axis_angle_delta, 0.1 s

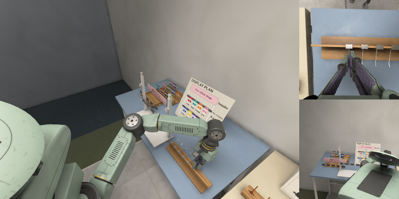R 709 145 48, -19 -8 -98, -37 93 0, 1. Base. Camera 449 -167 747, 9 80 -60, 98 -16 -7

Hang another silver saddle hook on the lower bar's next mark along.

position: 0.0 0.0 2.1; gripper: 0.0
base: 0.0 0.0 0.0
